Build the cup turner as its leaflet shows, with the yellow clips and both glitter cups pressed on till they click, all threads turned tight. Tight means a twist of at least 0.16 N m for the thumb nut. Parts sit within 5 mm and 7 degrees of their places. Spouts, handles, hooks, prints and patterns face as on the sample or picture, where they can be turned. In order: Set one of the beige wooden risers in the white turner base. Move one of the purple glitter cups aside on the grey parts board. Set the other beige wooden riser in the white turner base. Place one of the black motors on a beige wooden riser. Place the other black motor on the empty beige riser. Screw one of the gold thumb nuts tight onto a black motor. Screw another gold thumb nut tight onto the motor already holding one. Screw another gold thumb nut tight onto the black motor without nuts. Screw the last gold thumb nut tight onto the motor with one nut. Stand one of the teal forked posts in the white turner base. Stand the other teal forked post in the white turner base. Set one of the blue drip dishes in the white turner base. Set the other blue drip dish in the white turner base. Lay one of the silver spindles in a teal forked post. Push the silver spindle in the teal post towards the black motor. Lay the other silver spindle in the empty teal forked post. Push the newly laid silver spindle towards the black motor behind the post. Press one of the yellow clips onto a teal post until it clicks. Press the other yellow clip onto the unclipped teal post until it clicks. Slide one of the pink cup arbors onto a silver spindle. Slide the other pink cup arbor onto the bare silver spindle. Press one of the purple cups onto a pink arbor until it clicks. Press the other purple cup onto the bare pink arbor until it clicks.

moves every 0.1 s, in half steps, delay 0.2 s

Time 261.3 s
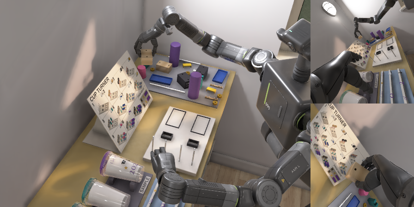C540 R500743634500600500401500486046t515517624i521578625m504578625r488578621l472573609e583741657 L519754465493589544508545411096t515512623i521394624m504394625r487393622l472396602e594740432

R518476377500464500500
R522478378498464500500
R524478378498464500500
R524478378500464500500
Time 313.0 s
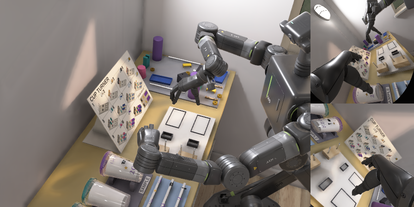C540 R544757567502600507401501513092t515492624i521597627m504601626r487601622l472601604e569713638 L508749488500589545494545411096t515512623i521394624m504394625r487393622l472396602e574741454

R497508600502542500500e544476551
R505508604502544499500e548478552
R510508607502544499500
R516508608502544499500
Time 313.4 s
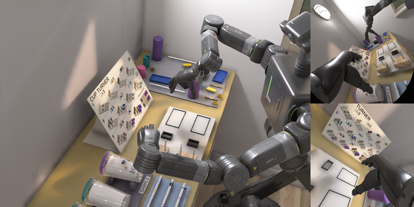C540 R542759585504600507408501540092t515492624i521597627m504601626r487601622l472601604e576710648 L508749488500589545494545411096t515512623i521394624m504394625r487393622l472396602e574741454

R523510612502542499500
R527508613502542499500
R531508616502544499500
R533508616502544499500
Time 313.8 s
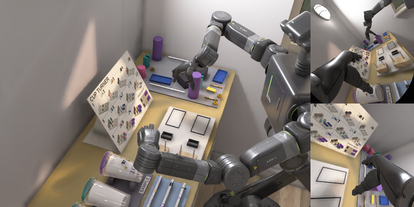C540 R545761606507600507424502564092t515492624i521597627m504601626r487601622l472601604e587710659 L508749488500589545494545411096t515512623i521394624m504394625r487393622l472396602e574741454

R535508615503544497500
R536506611501542496500
R537508607501544496500
R538508601502544499500
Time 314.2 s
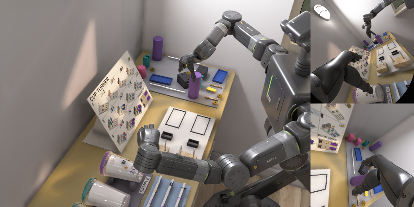C540 R551763629511599505445502584092t515492624i521597627m504601626r487601622l472601604e602713670 L508749488500589545494545411096t515512623i521394624m504394625r487393622l472396602e574741454

R539508597502544499500
R540508593502542499500
R543506590503542497500
R542508584503542497500
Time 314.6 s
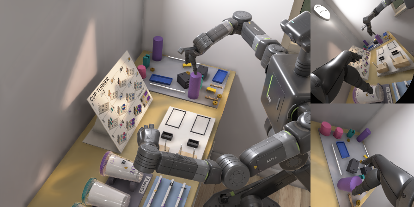C540 R558765648513599502471502596092t515492624i521597627m504601626r487601622l472601604e616715675 L508749488500589545494545411096t515512623i521394624m504394625r487393622l472396602e574741454

R533504561500532498500
R524502538500522500500
R517500522502514500500
R514500520502512499500
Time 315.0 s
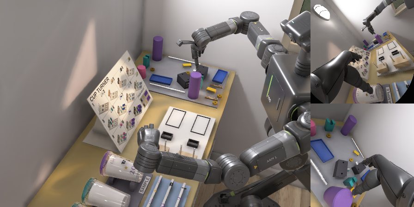C540 R565767663515599498496502600092t515492624i521597627m504601626r487601622l472601604e626716678 L508749488500589545494545411096t515512623i521394624m504394625r487393622l472396602e574741454

R514502520500512498500
R513502522500512500500
R518502527500514500500
R528502546502524499500
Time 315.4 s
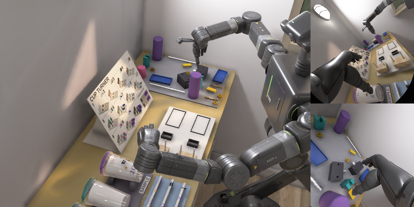C540 R568767667516599498504502600092t515492624i521597627m504601626r487601622l472601604e629716678 L508749488500589545494545411096t515512623i521394624m504394625r487393622l472396602e574741454

R539506564502536499500
R545516574502542499500e533490501 Le500502500
R543532571500540498500
R539560560501534496500
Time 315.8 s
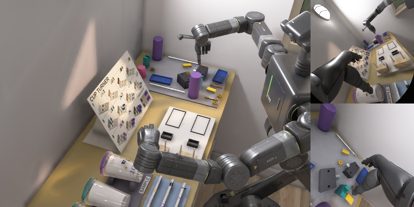C540 R573769677516599496522501598092t515492624i521597627m504601626r487601622l472601604e634717678 L508749488500589545494545411096t515512623i521394624m504394625r487393622l472396602e574741454

R530580546500528498500
R514580520
R506564508502506500500
R502536500
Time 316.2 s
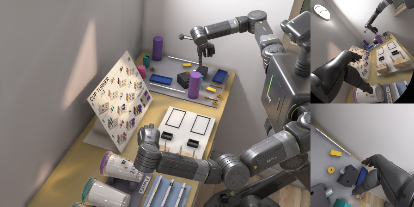C540 R579781687516598492542500591092t515492624i521597627m504601626r487601622l472601604e637715679 L508749488500589545494545411096t515512623i521394624m504394625r487393622l472396602e574741454

hold
hold
hold
hold
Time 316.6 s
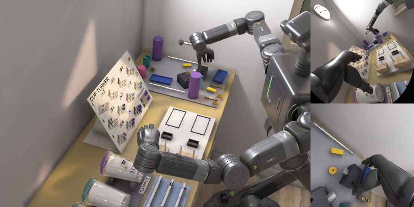C540 R579788688516598493543500590092t515492624i521597627m504601626r487601622l472601604e635716679 L508749488500589545494545411096t515512623i521394624m504394625r487393622l472396602e574741454

hold
R501496494
hold
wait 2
R499508498
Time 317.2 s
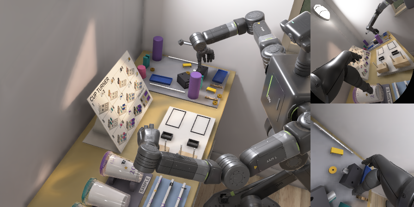C540 R579788688516598493543500590092t515492624i521597627m504601626r487601622l472601604e635716679 L508749488500589545494545411096t515512623i521394624m504394625r487393622l472396602e574741454

R499522498
R499536498
R499540498500498500500
R500538498
R500532498
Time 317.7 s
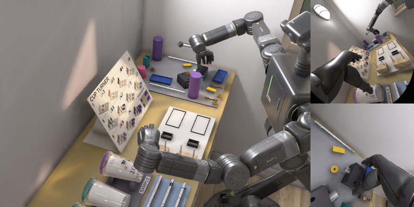C540 R579791687516598493543500590092t515492624i521597627m504601626r487601622l472601604e634717678 L508749488500589545494545411096t515512623i521394624m504394625r487393622l472396602e574741454

R502518499
R503506497i500504499
Ri500504498
Rt500503500m500498499r500498500l500499500
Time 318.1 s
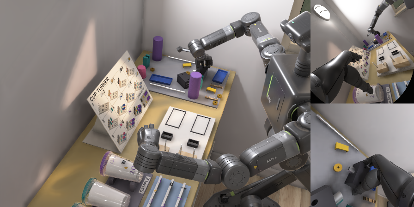C540 R579798687516598493542500591093t515492624i521598626m504601626r487601622l472601604e631718678 L508749488500589545494545411096t515512623i521394624m504394625r487393622l472396602e574741454

Rt500509500i500496499m500492500r500493500l500495502
Rt500512500i500493499m500488500r500489500l500493503
Rt500511500m500487500r500489500l500495503
Rt500497500i500491499m500494500r500490500l500493503
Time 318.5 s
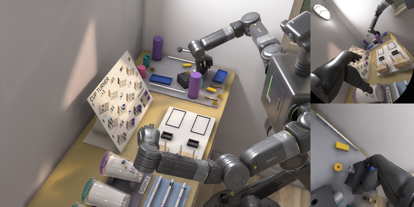C540 R579798687516598493542500591088t515495625i521599626m504599625r487599622l472599605e631718678 L508749488500589545494545411096t515512623i521394624m504394625r487393622l472396602e574741454

Rt500509501i500498501m500499500r501500500
Rt501528499i500491501m501496500r501499500l500497501
Rt502547494i500486500m501493499r500498500
Rt502547492i500479500m500488499r500495500
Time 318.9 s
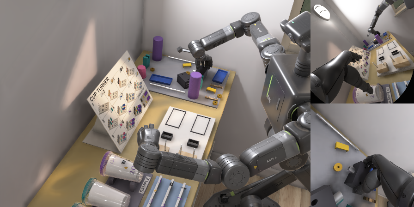C540 R579798687516598493542500591078t515497624i521590625m504590625r487589622l472591608e631718678 L508749488500589545494545411096t515512623i521394624m504394625r487393622l472396602e574741454

Ri499476499m500485498l500499500
hold
hold
R500474498
R500448498
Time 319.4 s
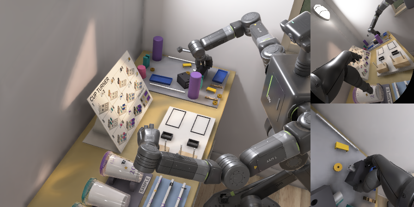C540 R579798687516598493542500591074t516504625i520593625m504593625r487593622l472589609e631718678 L508749488500589545494545411096t515512623i521394624m504394625r487393622l472396602e574741454

R500412498
R497390493500496500500
R490382483500486500500
R480390471500474500500t500544491r501493500
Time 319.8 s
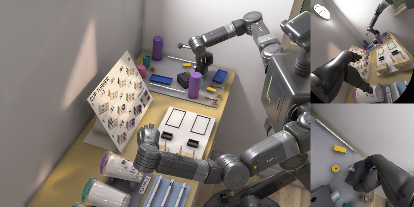C540 R579790687516598493542500591074t516504625i520593625m504593625r487593622l472589609e634716678 L508749488500589545494545411096t515512623i521394624m504394625r487393622l472396602e574741454

R474422463500464500500
R469452458500460500500
R467474455500458500500
R467482455500456500500
